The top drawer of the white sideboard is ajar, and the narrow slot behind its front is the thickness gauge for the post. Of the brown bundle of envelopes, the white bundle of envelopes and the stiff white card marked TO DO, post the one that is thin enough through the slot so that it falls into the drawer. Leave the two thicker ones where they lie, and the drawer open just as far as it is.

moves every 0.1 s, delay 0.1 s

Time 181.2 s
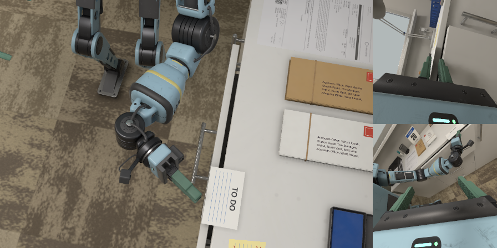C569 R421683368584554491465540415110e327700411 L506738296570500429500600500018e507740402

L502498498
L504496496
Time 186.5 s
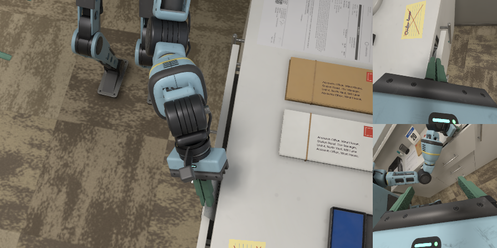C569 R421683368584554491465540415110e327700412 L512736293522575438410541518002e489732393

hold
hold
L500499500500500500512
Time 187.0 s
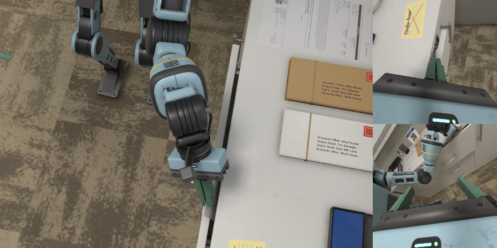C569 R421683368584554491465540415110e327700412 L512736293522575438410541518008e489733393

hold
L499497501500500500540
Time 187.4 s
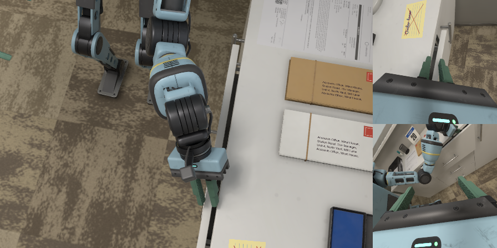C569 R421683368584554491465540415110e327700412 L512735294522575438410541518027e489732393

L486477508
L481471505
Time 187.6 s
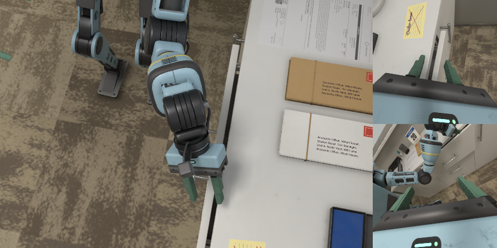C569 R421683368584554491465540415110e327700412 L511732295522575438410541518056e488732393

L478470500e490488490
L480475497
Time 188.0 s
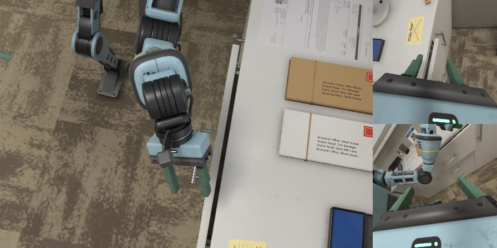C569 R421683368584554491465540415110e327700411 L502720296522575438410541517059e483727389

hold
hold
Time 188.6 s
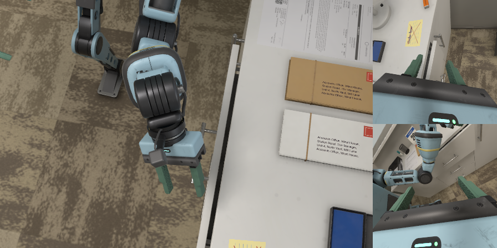C569 R421683368584554491465540415110e327700411 L500717295522575438410541517059e482725388

hold
hold
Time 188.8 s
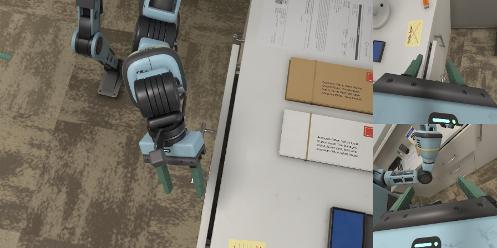C569 R421683368584554491465540415110e327700411 L500717296522575438410541517059e482725388

hold
hold
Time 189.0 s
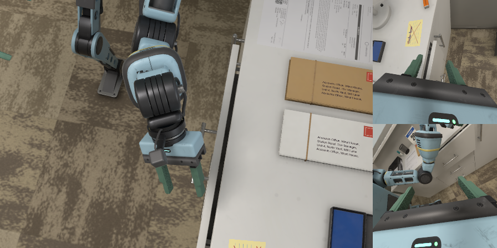C569 R421683368584554491465540415110e327700411 L500717296522575438410541517059e482725388

done
